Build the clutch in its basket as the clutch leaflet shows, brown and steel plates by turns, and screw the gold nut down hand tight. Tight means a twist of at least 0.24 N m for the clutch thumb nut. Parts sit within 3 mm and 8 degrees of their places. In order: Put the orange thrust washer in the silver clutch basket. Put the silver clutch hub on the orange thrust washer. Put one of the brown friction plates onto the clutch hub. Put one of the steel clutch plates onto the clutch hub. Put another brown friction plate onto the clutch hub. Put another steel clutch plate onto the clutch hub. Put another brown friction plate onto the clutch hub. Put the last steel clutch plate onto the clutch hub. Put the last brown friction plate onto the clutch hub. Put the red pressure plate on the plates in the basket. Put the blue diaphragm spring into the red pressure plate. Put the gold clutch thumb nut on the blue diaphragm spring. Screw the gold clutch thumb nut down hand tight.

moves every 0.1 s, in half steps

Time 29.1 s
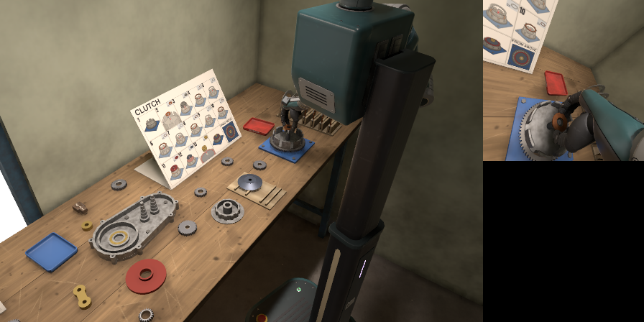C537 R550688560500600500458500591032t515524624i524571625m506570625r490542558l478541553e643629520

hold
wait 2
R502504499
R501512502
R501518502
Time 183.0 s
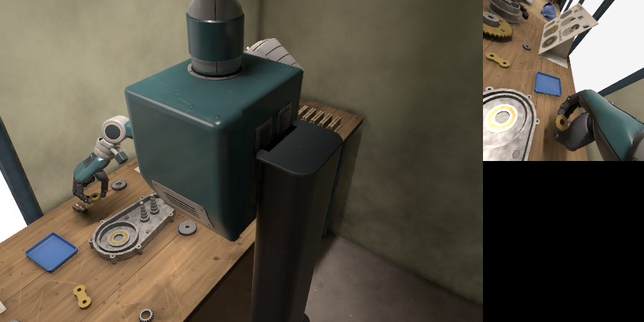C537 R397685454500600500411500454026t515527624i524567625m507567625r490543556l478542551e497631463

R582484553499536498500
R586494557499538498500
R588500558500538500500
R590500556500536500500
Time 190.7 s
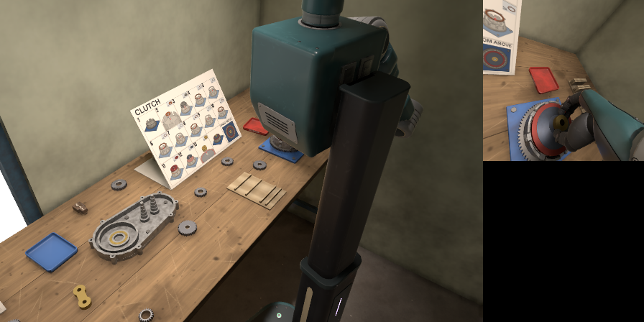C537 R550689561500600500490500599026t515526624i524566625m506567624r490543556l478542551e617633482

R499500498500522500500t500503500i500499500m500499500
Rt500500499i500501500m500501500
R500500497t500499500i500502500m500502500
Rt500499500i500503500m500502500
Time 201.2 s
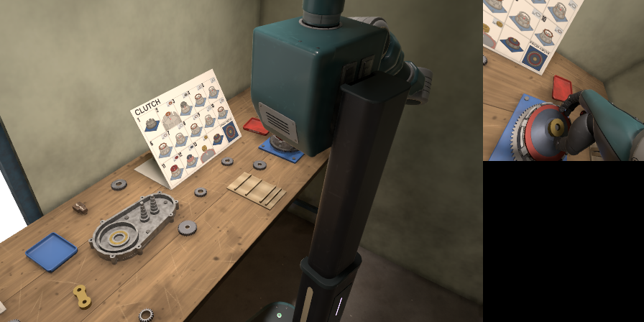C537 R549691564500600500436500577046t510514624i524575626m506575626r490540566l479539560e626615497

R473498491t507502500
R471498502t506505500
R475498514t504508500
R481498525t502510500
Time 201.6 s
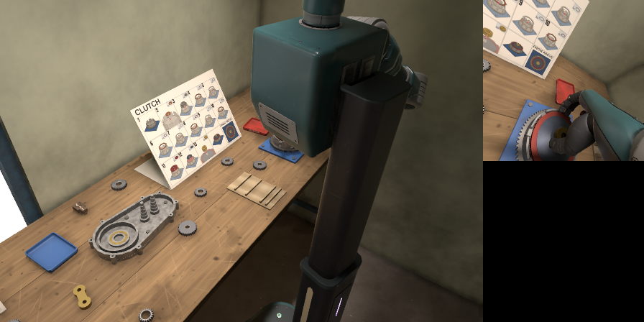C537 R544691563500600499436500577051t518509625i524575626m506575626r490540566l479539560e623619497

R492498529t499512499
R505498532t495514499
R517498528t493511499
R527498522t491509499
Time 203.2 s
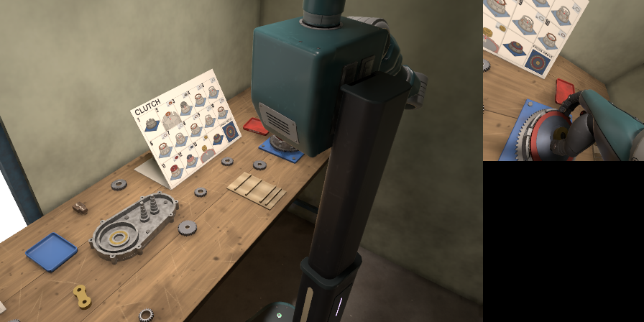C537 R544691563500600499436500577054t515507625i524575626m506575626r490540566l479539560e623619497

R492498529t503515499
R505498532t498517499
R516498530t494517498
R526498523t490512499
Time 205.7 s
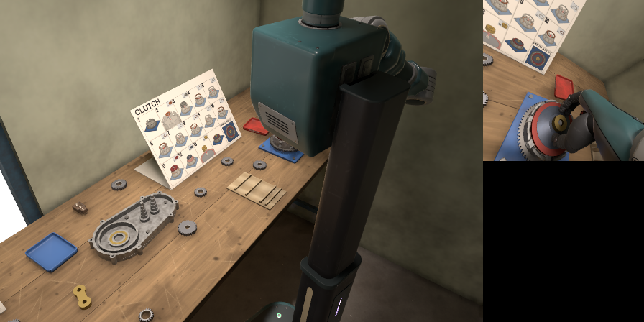C537 R550690561500600500436500577042t515518625i524575626m506575626r490540566l479539560e628614495

R499502496
hold
hold
hold
Rt500506500i500494500m500494500
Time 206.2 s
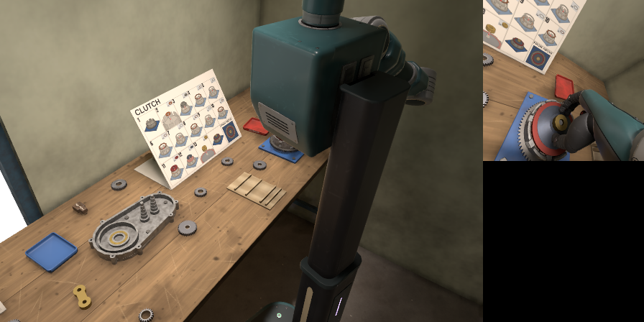C537 R550691561500600500436500577042t515518625i524575626m506575626r490540566l479539560e628614495

hold
Rt500506500i500493500m500494500
Rt500506500i500493500m500494500
Rt500506500i500493500m500494500
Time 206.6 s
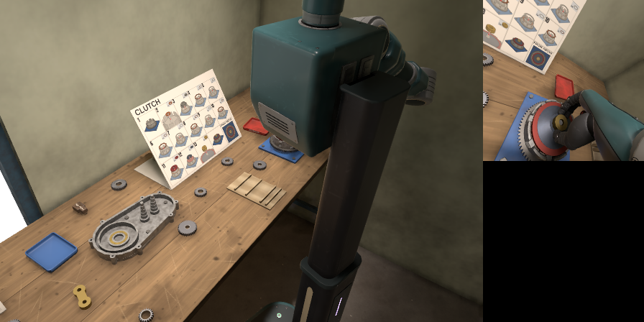C537 R550691561500600500436500577028t515525625i524567626m506567626r490540566l479539560e628614495

Rt500501499i500498499m500494499
Rt500509497i499494498m500496498
Rt502523493i498488496m500491496r500501498l500500498
Rt504535486i497482494m499485493r500500497l501500497
Rt504538484i497480493m499483492
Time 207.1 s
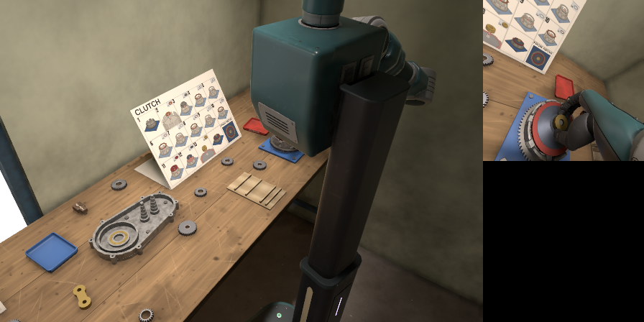C537 R550691561500600500436500577024t515527624i524566626m506565625r490540563l479539557e628614495

Rr500500497l501501497
Rt505536485r500500497
Rl500500498
Rr500500497l500500498
hold
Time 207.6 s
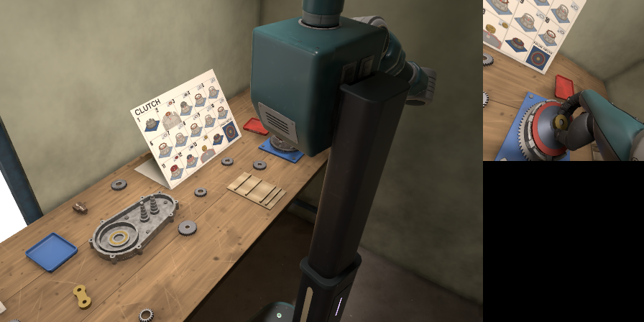C537 R550691561500600500436500577023t514527624i524566626m506565625r490540560l479540554e628614495

R499498498500506500500r500501497l500501498
R499498498500518500500
R500498497500526500500
R500498497502528499500t507536485r500501499l500501499
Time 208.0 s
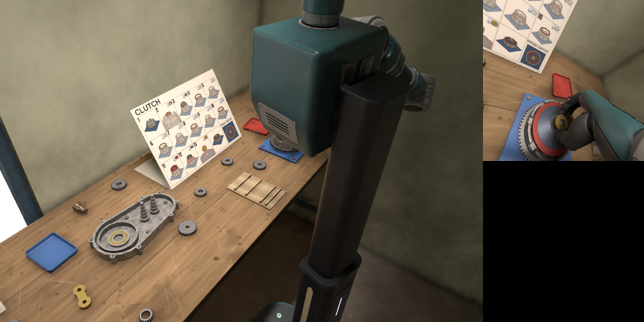C537 R550691561499600500444500583023t512527624i524565625m506566625r490541557l478541552e627619491

R502498499500530497500e484532477
R502498499500530497500
R500498500500526500500t511536485r499501499l500501499
R500498500500518500500
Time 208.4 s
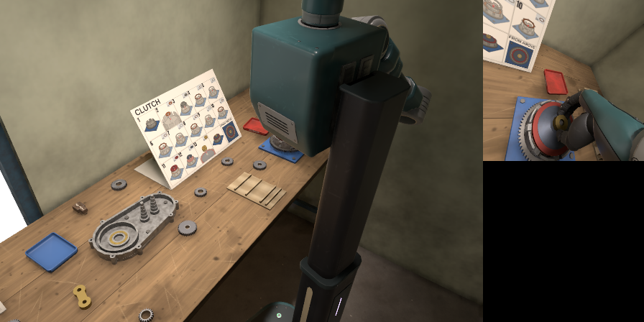C537 R550691561499600500461500592022t510528624i525564625m506566625r490542556l478542551e623625486

R502498499500514500500
R500498500502512499500t513536484r500501500
R500498500502510499500
R500498500499510498500t514536484i496481493
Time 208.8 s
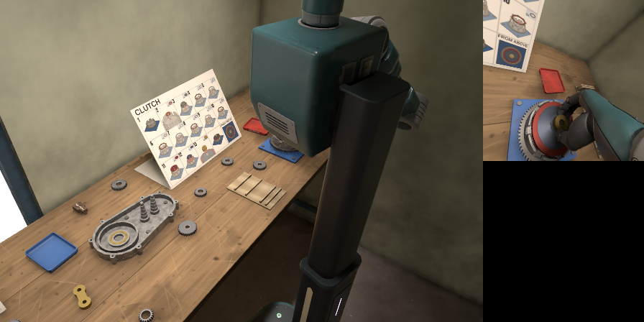C537 R550691561499600500469500595022t511528624i525564625m506565625r490543556l478542551e622628484

R500498500499510498500
R500498500500510500500
R499498498502510499500
R499498498502512499500
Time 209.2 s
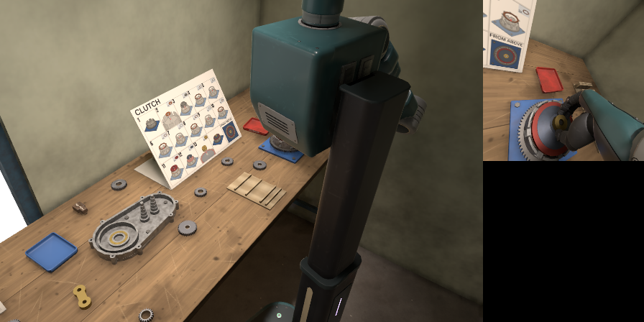C537 R550691561500600500475500597023t512527624i525565625m506565625r490543556l478542551e620630483

R499498498500512500500t514537484
R500498500500512500500
R500498500500510500500
R499498498500510500500
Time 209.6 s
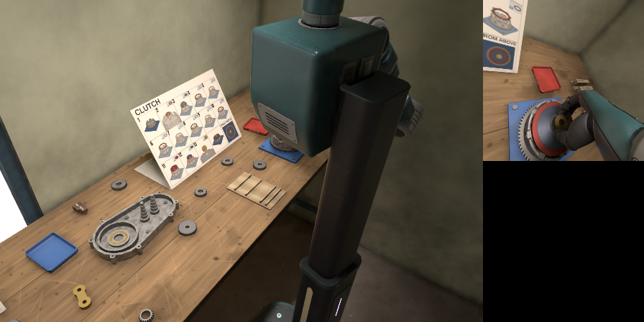C537 R550691561499600500482500598023t513527624i525564625m506565625r490543556l478542551e618633481

R500498500500512500500
R502498499499512498500
R502498499500510497500
R502498499502510499500
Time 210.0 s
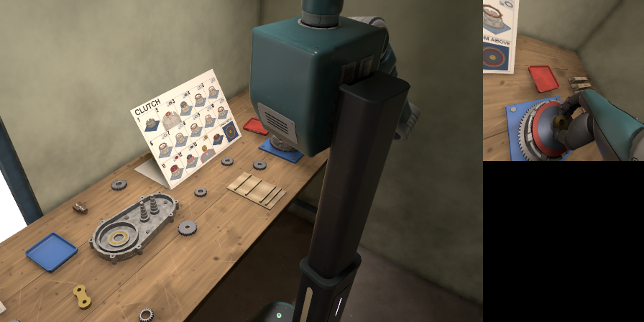C537 R550691561500600500489500599023t517527624i524564625m506565625r490543556l478542551e616635481

R502498499500516500500
R502498499500524500500
R502498499502524499500
R502498499502518499500
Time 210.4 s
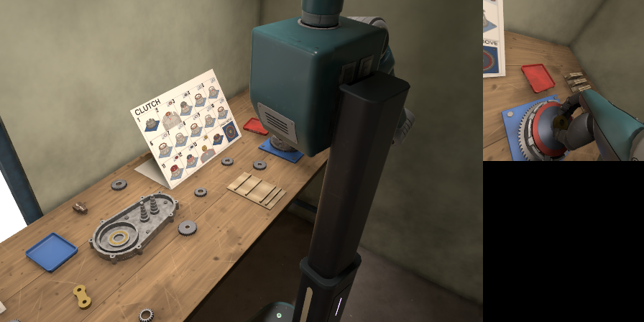C537 R550691561500600500502500600023t517527624i524564625m506565625r490543556l478542551e612638479

R502498499500514500500
R502498499500512500500
R502498499500512500500
R502498499502512499500
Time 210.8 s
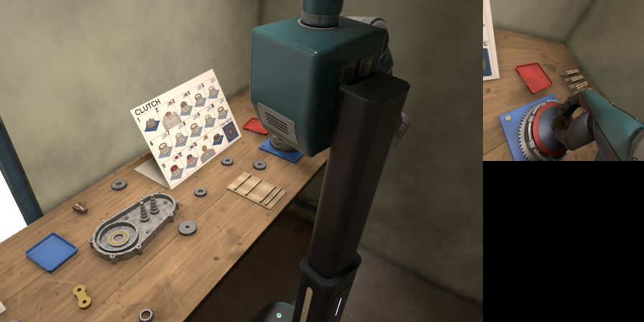C537 R550691561499600500509500600023t516527624i524563625m506565625r490543556l478542551e609640478

R500498497500498500500
hold
Rt508537484
hold
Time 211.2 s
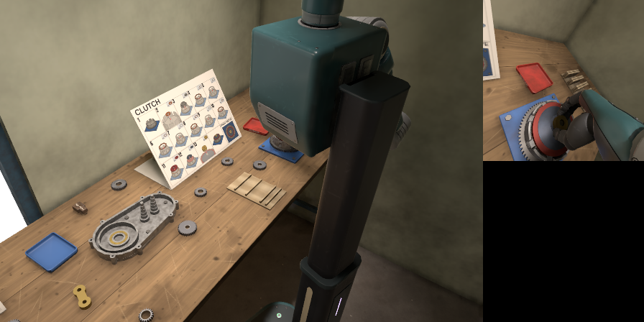C537 R550691561499600500508500600023t516527624i524564625m506565625r490543556l478542551e610640478

hold
R500498497502510499500
R502498499502516499500
R502498499500512497500
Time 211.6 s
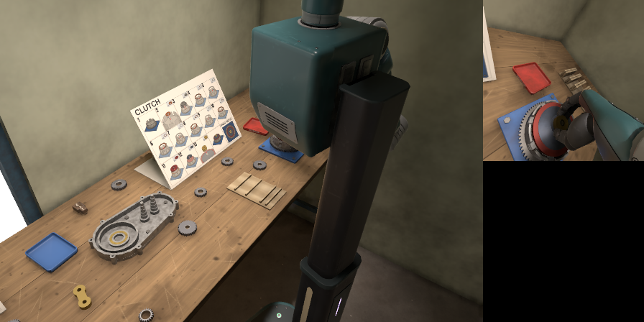C537 R549691561499600500514500599022t515527624i524563625m506566625r490543556l478542551e608641477

hold
hold
Rt507529490i497487496m499487495
Rt503510498i499495499m500495499
Rt500499500i500501500m500501500
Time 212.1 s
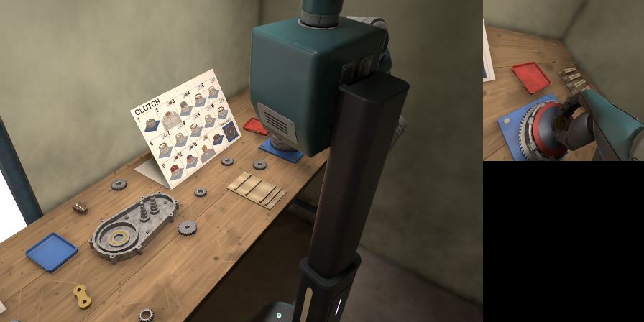C537 R549691561500600500514500599024t514526625i524564626m506566625r490543556l478542551e607641477

R503498498i500501500
R502498496500502500500t500499500i500502500m500502500
Rt500499500i500502500m500503500
Rt500495499i500505499m500506500r500499501l500499501
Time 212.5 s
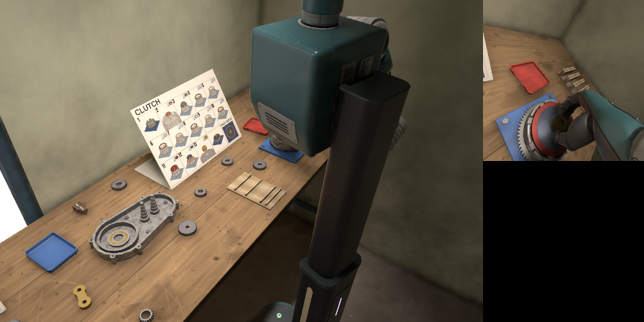C537 R550690561500600500515500599030t515523625i525567626m506569625r490543556l478542551e607641477

Rt500491499i499510499m500509500r500500503l501498504
Rt500494500i499509500m500506500r500498506l500499503
Rt500498500i499505500r500499503l501498505
Rr500497504l500500503
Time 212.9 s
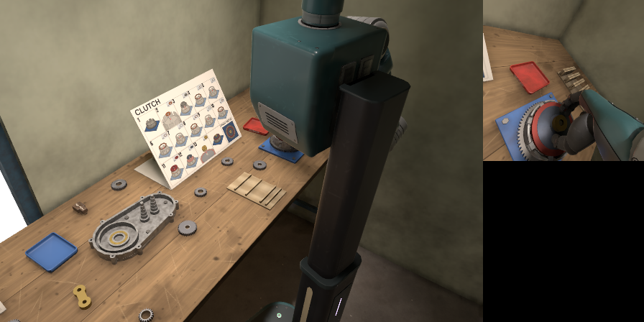C537 R550691561500600500516500599044t514517624i524576625m506576625r490541561l478540556e607641477

Rr500498504l500500503
Rl500500502
Rr500500502
Rr500501501
R500496497r500501501l501500501
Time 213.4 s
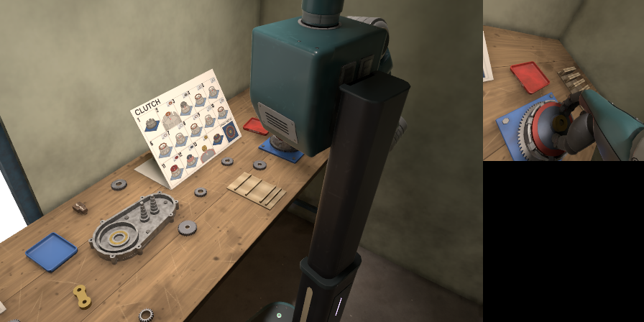C537 R550690561500600500515500599043t515518624i524576625m506576625r490540565l478540558e607641477

R500482497
R503464495
R509440493l500499501
R516420488
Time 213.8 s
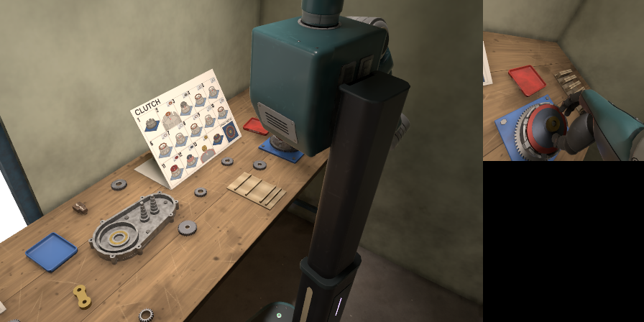C537 R551681560500600500515500599043t515518624i524576625m506576625r490540566l479539559e609640478

R518410484e531476511
R521412481e533476513
R518426484e526480510
R513446487
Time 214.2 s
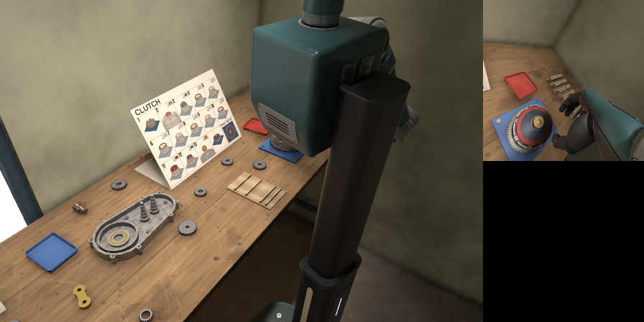C537 R555665557500600500515500599043t515518624i524576625m506576625r490540566l478539560e615636480

R507470492
hold
hold
hold
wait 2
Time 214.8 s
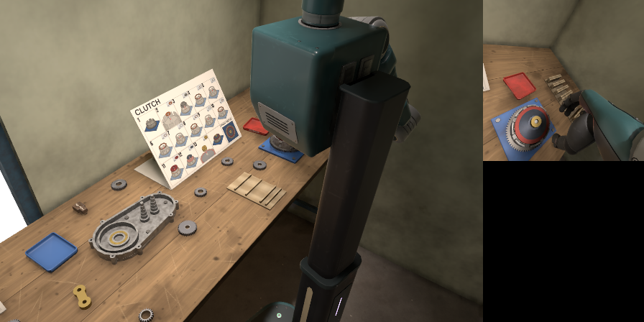C537 R556663557500600500515500599043t515518624i524576625m506576625r490540566l478539560e615635480

hold
R497500500
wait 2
R499498496
hold
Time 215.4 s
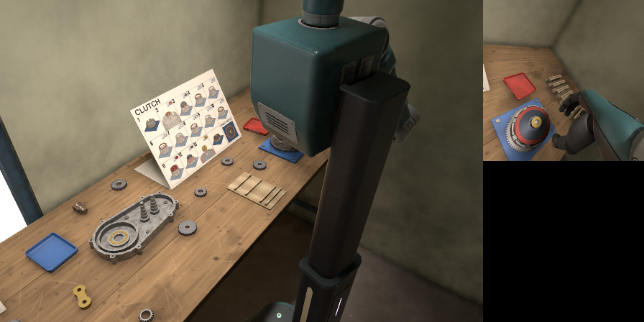C537 R556663557500600500515500599043t515518624i524576625m506576625r490540566l478539560e615635480

hold
hold
hold
hold
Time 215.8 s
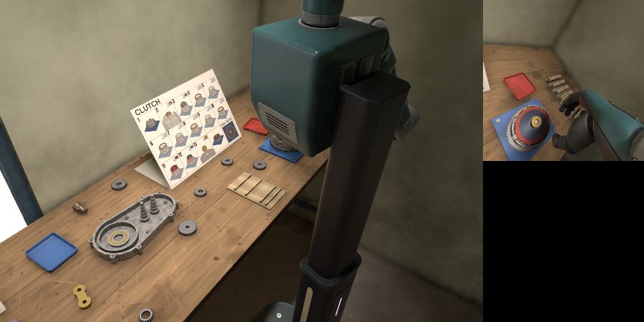C537 R556663557500600500515500599043t515518624i524576625m506576625r490540566l478539560e615635480

hold
hold
hold
hold
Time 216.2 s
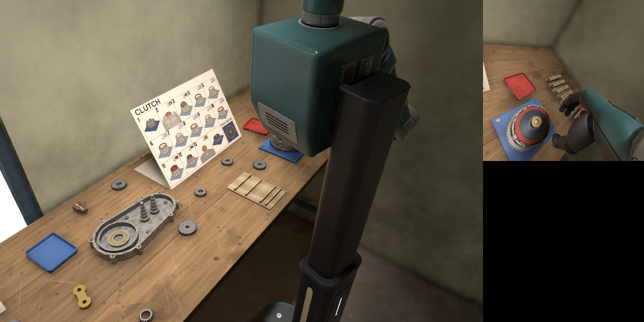C537 R556663557500600500515500599043t515518624i524576625m506576625r490540566l478539560e615635480

done
